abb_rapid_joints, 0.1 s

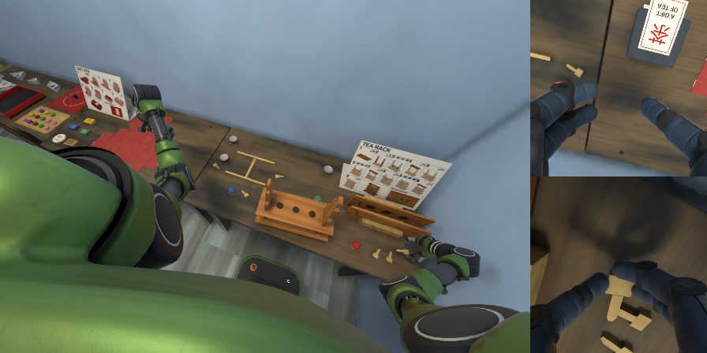R joints 53 21 59 40 -76 90, 443 -585 810, -2 -1 -100, -88 -47 2, 10, tips 0 -17 145, 12 4 145, -12 18 147. L joints 43 38 78 -27 -92 -134, 503 678 1086, 1 -8 -100, -11 99 -8, 36, tips 0 27 145, 12 -26 147, -12 -25 146. Torso joints 730. Base. Camera 98 23 1720, 48 17 -86, 33 -94 0
T_ROB_R: MoveAbsJ [52.6,20.7,58.9,39.7,-76.0,90.5], vmax, fine, tool0;
T_ROB_R: g_MoveTo 10.4;
T_ROB_R: Set_thumb [0.0,-16.7,144.9];
T_ROB_R: Set_index [11.5,3.5,144.6];
T_ROB_R: Set_middle [-11.5,18.0,147.0];
T_ROB_L: MoveAbsJ [43.5,38.2,77.6,-27.4,-91.8,-134.1], vmax, fine, tool0;
T_ROB_L: g_MoveTo 36.0;
T_ROB_L: Set_thumb [0.0,27.5,145.2];
T_ROB_L: Set_index [11.5,-25.9,146.8];
T_ROB_L: Set_middle [-11.5,-25.4,146.4];
Set_torso [730.4];
Set_base [0.0,0.0,0.0];

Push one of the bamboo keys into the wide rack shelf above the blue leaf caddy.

T_ROB_R: MoveAbsJ [52.9,19.1,61.8,39.5,-77.2,91.0], vmax, fine, tool0;
T_ROB_R: g_MoveTo 0.0;
T_ROB_R: Set_thumb [0.0,-10.4,142.8];
T_ROB_R: Set_index [11.5,2.7,144.2];
T_ROB_R: Set_middle [-11.5,8.9,144.0];
T_ROB_L: g_MoveTo 36.1;
T_ROB_L: Set_thumb [0.0,27.7,145.2];
T_ROB_L: Set_index [11.5,-25.6,146.4];
T_ROB_L: Set_middle [-11.5,-25.7,146.5];
Set_base [-0.1,0.0,0.0];
